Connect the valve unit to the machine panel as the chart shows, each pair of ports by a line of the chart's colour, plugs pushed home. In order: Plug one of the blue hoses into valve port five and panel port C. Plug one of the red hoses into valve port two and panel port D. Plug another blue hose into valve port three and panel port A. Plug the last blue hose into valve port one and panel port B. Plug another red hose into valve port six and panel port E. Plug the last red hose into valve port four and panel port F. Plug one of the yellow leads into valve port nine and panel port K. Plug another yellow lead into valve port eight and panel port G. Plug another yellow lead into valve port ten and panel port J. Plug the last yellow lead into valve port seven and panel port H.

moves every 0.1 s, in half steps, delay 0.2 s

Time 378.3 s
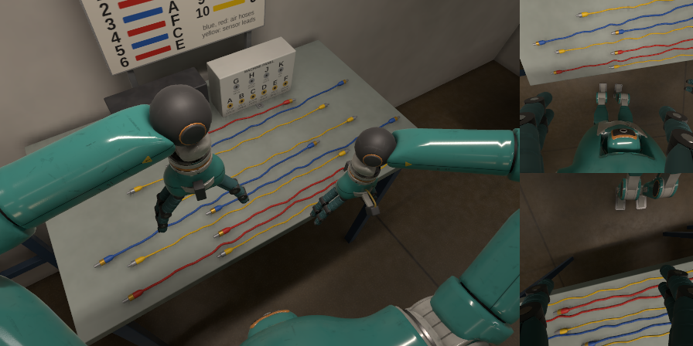C557 R559684347501600500406500467126t500425646i512574647m488574647e623604318 L481638321501600501594499533126t500575645i512426647m488426647e421595279

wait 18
R500498500t500501500i500499500m500499500 Lt500499500i500501500m500501500
R500482500t500509500i500491500m500491500 Lt500491500i500509500m500509500
R500466500t500512500i500488500m500488500 L500498500t500488500i500512500m500512500
R500458500t500511500i500489500m500489500 Lt500489500i500511500m500511500
R500456500t500508499i500490499m500490499 Lt500492500i500511500m500511500
R500462500t500507500i500489500m500489500 L500498500t500493500i500511500m500511500
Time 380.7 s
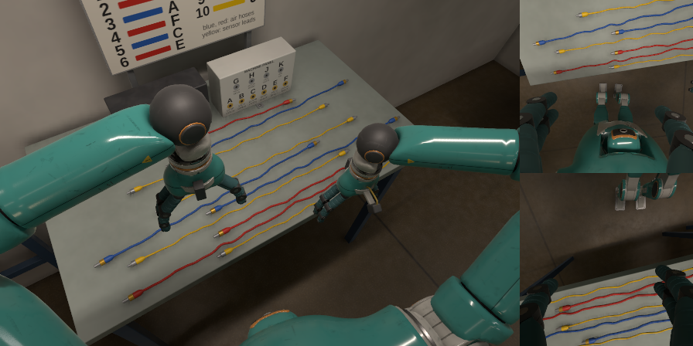C557 R559680347501600500406500467116t500433646i512566647m488566647e624603317 L481638321501600501594499533116t500567646i512434647m488434647e421595279

R500472500t500506500i500489500m500489500 Lt500494500i500511500m500511500
R500484500t500506500i500495500m500495500 Lt500494500i500504500m500504500
Rt500507500i500496500m500496500 Lt500494500i500504500m500504500
Rt500498500 Lt500501500i500501500m500501500
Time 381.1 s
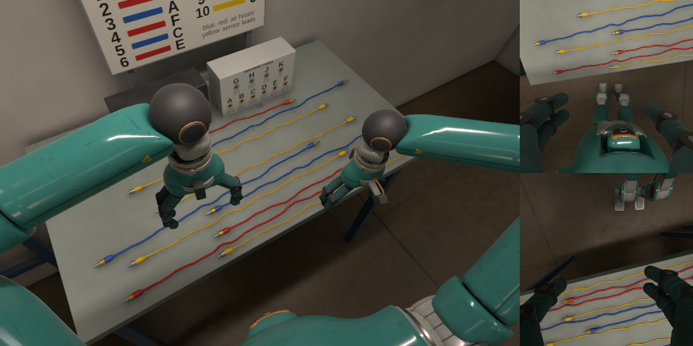C557 R559672347500600500406500467093t500442646i512553647m488553647e625602315 L481637321501600501594499533093t500558646i512447647m488447647e421595279

Rt500505501i500492500m500492500 Lt500497501i500507500m500507500
Rt500503500i500499500m500499500 Lt500497500i500501500m500501500
Rt500505500i500497500m500497500 Lt500497500i500501500m500501500
Rt500502499i500503500m500503500 L503502499499500497500t500489499i500506500m500506500
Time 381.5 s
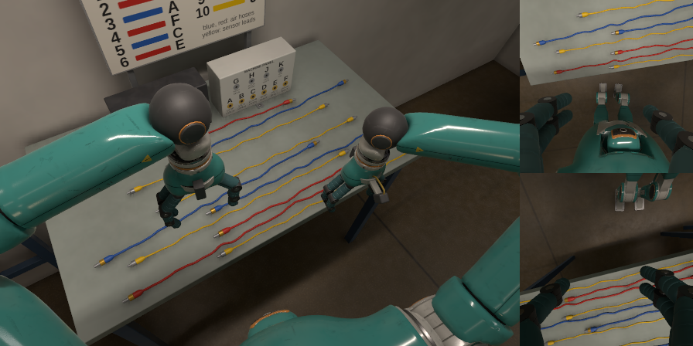C557 R559671347501600500406500467086t500445646i512548647m488548647e625602315 L481637321501600501594499533087t500555646i512451647m488451647e421595279

L509504499498502495500t500499500i500501500m500501500
L516504498499502491500t500500499i500498500m500498500
L520506498499502487500e495502496
L528506496497502481500e493502495
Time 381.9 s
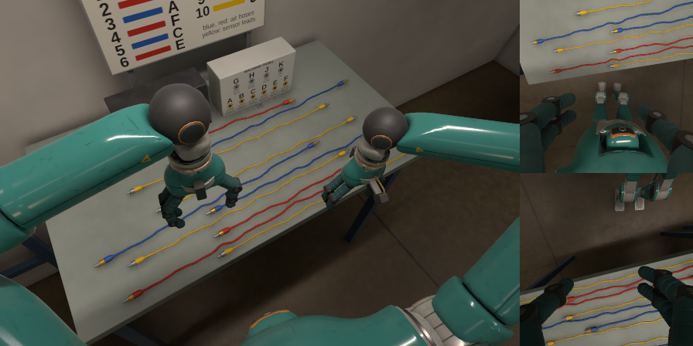C557 R559671347501600500406500467080t500450646i512548647m488548647e625602315 L482638321502600500595498532074t500547646i512455647m488455647e421596279

L535506495497502477500e492506499
L540506493496502472500e490508498
L546504493496502468500e488510497
L550500495495500465500e488510497
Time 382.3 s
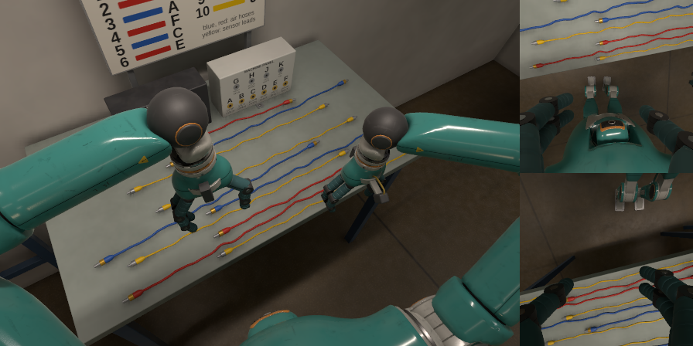C557 R559671347501600500406500467081t500450645i512549647m488549647e625602315 L489639320518598498594483531081t500550645i512451647m488451647e419597279

L554496494495498461500e486510496
L556490495494496456500e484512496
L557482498495494455500e483514495
L557474504496492453500e482516497
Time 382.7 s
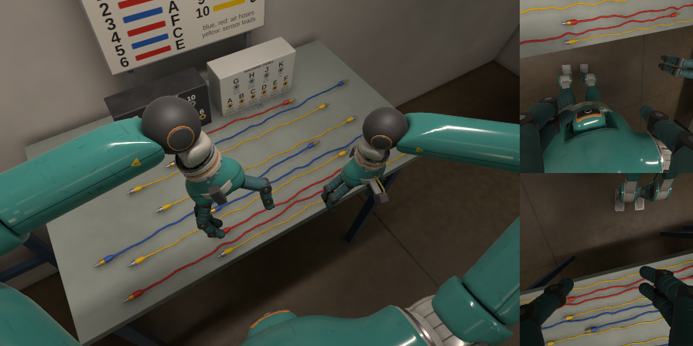C557 R559671347501600500406500467081t500450645i512549647m488549647e625602315 L500639319541591495587463532081t500550645i512451647m488451647e417598278

L554468510495488450500e483516495
L550462516493482449500e480516492
L541456526491476449500e478518491
L531450535493472449500e480518492
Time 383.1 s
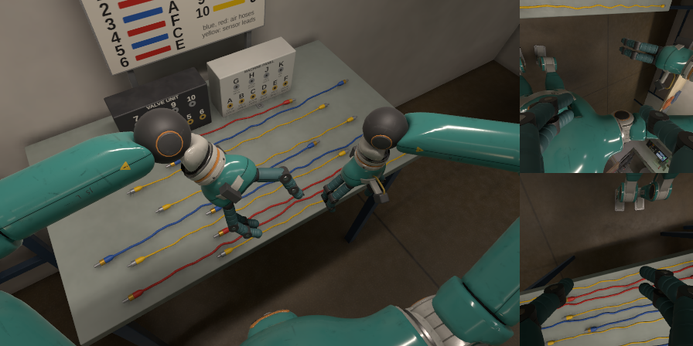C557 R559671347501600500406500467081t500450645i512549647m488549647e625602315 L513633320570571495567436538081t500550645i512451647m488451647e414601277

L520452545493468449500e480520492
L507452557490462450500e478520491
L490458567489456454500e478522491
L473466575486450455500e479520487
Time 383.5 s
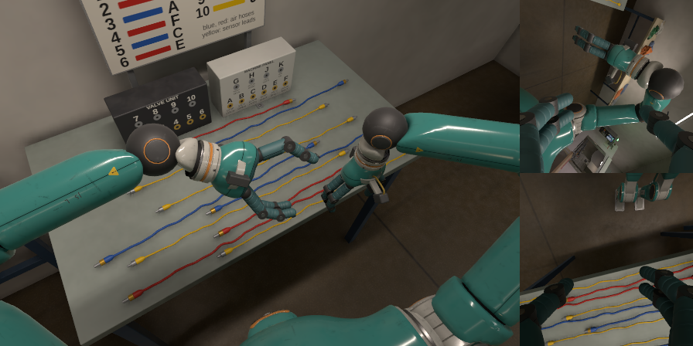C557 R559671347501600500406500467081t500450645i512549647m488549647e625602315 L521622328592539509529420553081t500550645i512451647m488451647e410605276

L457478582483446458500e479520487
L443484580475444461500
L432488571463442459500
L422490558448440448500
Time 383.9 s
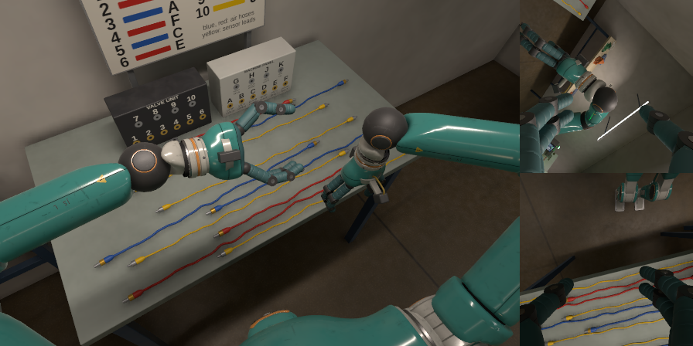C557 R559671347501600500406500467081t500450645i512549647m488549647e625602315 L515613345591510541480425563081t500550645i512451647m488451647e405609273

L416492541435442436500e480514475
L406498528432442429500
L392512520433440431500
L375528513442440446500e480514459
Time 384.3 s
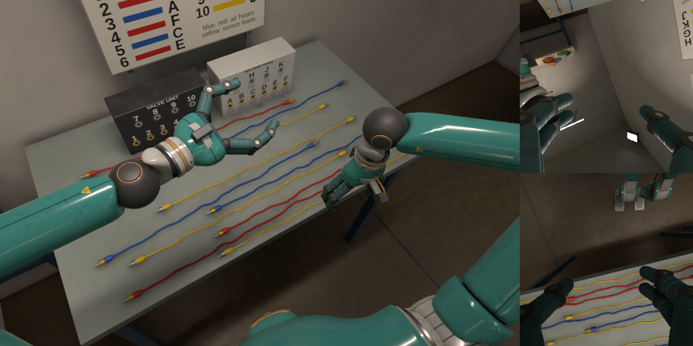C557 R559671347501600500406500467081t500450645i512549647m488549647e625602315 L498611358567502574430469564081t500550645i512451647m488451647e401612268

L357548506449438466500e476524458
L343570493452438485500e476526453
L339582475450444501500e478524450
L349588452446456510500e481522447
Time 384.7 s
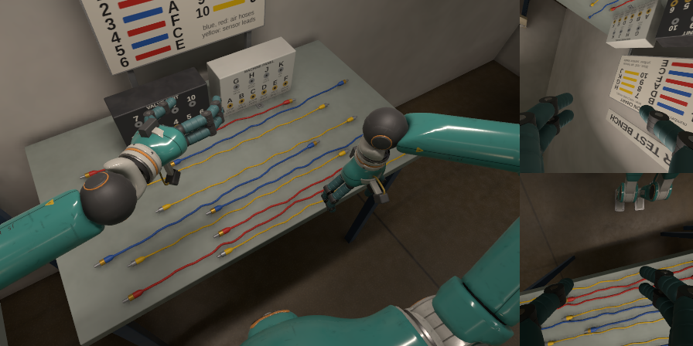C557 R559671347501600500406500467081t500450645i512549647m488549647e625602315 L470617362530519593407527525081t500550645i512451647m488451647e396616259

L363592433443466513500e485520446
L386588416441474512500e488518450
L406580403440482510500e491516453
L427566394440490508500e495510455
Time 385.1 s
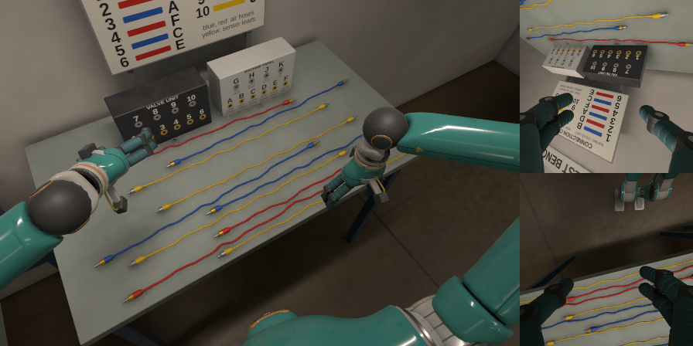C557 R559671347500600500406500467081t500450645i512549647m488549647e625602315 L436638352497555583405524480081t500550645i512451647m488451647e391621247

L445556393444498505500e498510458
L459546394448502500500e498512462
L471534397451504497500
L480524403457508495500
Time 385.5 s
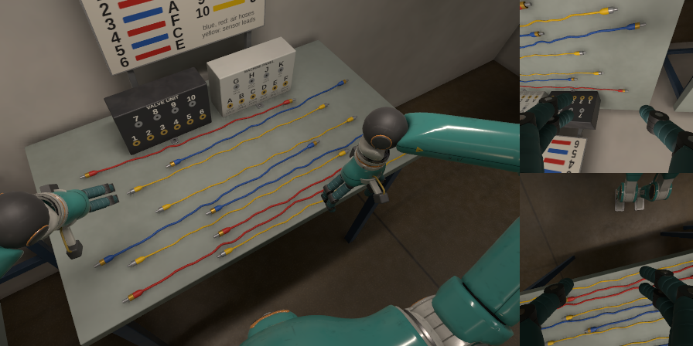C557 R559671347501600500406500467081t500450645i512549647m488549647e625602315 L419654328487585551407507465081t500550645i512451647m488451647e390624236

L486516414461510495500
L490510424466510493500
L494506435471510492500
L497502445476510495500
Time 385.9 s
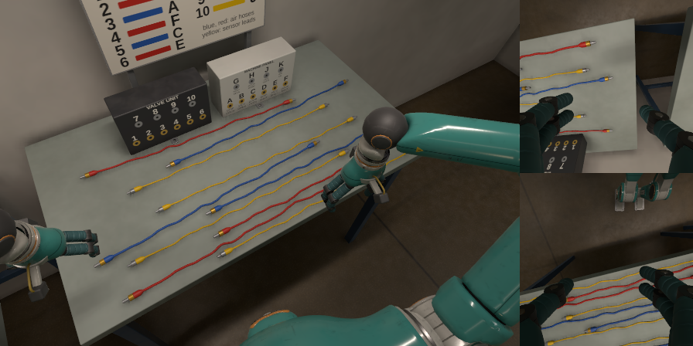C557 R559671347501600500406500467081t500450645i512549647m488549647e625602315 L414660305492597522405500469081t500550645i512451647m488451647e390626227

L498500458481508494500
L500500470485506494500
L499500480
L499500491496500498500
